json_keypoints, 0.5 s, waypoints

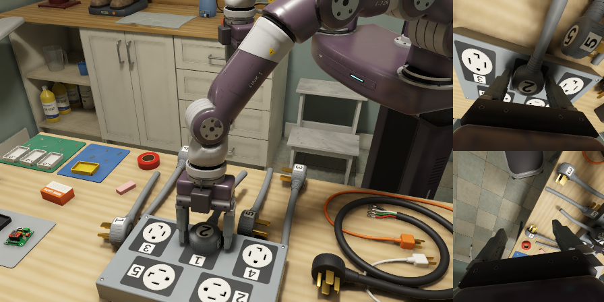R 413 -25 243, 0 0 -100, 0 100 0, 94. L 590 281 63, 9 15 -98, -87 50 0, 73. Camera 716 772 578, -27 -80 -54, -95 32 0
{"right": {"points": [412.8, -24.7, 362.6, 412.5, -81.9, 242.7, 412.6, 32.1, 242.5]}, "left": {"points": [579.1, 262.7, 181.6, 549.1, 303.9, 63.4, 630.0, 257.4, 63.5]}}

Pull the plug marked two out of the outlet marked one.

{"right": {"points": [413.0, -24.2, 363.3, 412.7, -81.4, 243.4, 412.8, 32.6, 243.2]}, "left": {"points": [580.5, 261.9, 187.6, 562.3, 296.7, 69.3, 620.5, 263.3, 69.5]}}
